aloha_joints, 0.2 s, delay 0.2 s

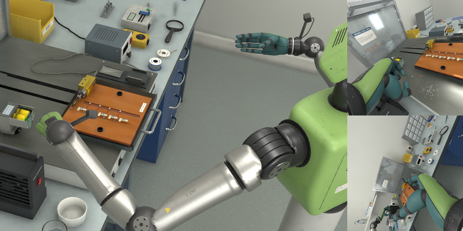R joints 23 33 -8 113 82 -51 78, 550 -123 298, 3 99 11, 94 1 -33, 96, tips 15 -12 123, 21 106 124, 4 106 125, -13 107 122, -28 104 102. L joints 9 60 13 83 80 -59 -7, 550 558 137, 22 -29 -93, -97 -9 -21, 8, tips 17 -30 106, 18 -62 108, 6 -43 74, -10 -40 66, -21 -39 60. Camera -599 1025 1343, 60 -45 -66, -52 -85 12
[0.158, 1.041, 0.221, 1.443, 1.388, -1.038, -0.118, 0.09, 0.017, -0.030, 0.106, 0.018, -0.062, 0.108, 0.006, -0.043, 0.074, -0.010, -0.040, 0.066, -0.021, -0.039, 0.060, 0.399, 0.571, -0.141, 1.972, 1.436, -0.897, 1.369, 1.00, 0.015, -0.012, 0.123, 0.021, 0.106, 0.124, 0.004, 0.106, 0.125, -0.013, 0.107, 0.122, -0.028, 0.104, 0.102]

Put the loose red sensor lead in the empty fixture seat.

[0.557, 0.929, -0.186, 1.155, 1.160, -1.025, -0.315, 0.09, 0.017, -0.026, 0.106, 0.017, -0.062, 0.108, 0.006, -0.043, 0.073, -0.010, -0.040, 0.066, -0.021, -0.039, 0.059, 0.398, 0.572, -0.140, 1.973, 1.437, -0.897, 1.369, 1.00, 0.015, -0.012, 0.123, 0.021, 0.106, 0.124, 0.004, 0.106, 0.125, -0.013, 0.107, 0.122, -0.028, 0.104, 0.102]
